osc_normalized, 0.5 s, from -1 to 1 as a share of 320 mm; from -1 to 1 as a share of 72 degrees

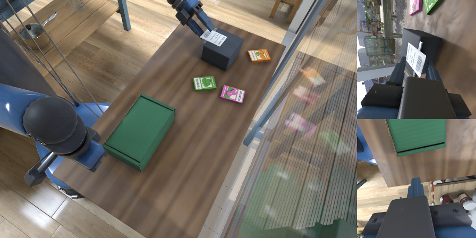R 511 -170 122, 0 0 -100, 100 0 0, 0. L 537 441 86, 86 -9 -51, -51 4 -86, 48. Base. Camera 764 -230 668, -21 43 -88, 88 48 3

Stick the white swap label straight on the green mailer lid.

[0.000, 0.000, 0.000, 0.000, 0.000, 0.000, 1.00, 0.012, -0.001, -0.008, 0.000, 0.000, 0.000, 0.83, 0.000, 0.000, 0.000]
